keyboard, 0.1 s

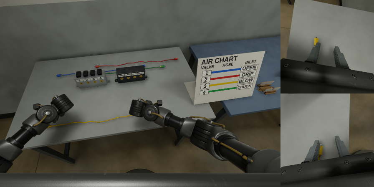R 116 733 378, 62 73 27, 42 -2 -91, 43. L -506 697 340, -70 71 7, 4 -6 100, 38. Base. Head 0 55. Camera 787, 0 82 57, 100 0 0

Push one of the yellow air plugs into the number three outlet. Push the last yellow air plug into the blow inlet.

R> a9 r1 w5 e2 L> a6 f8 s7 k1 q2
